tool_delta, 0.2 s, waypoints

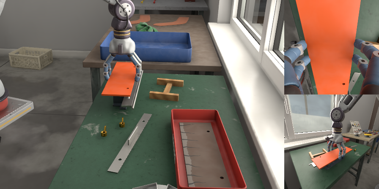R -71 451 1150, 0 100 1, 100 0 -10, 93, tips 18 -57 147, 18 52 147, -18 53 147, -18 -56 147. Base. Camera 532, 0 42 91, 100 0 0

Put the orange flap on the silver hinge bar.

R500503503500500500485t500504500i500489500m500489500r500514501 B500500500
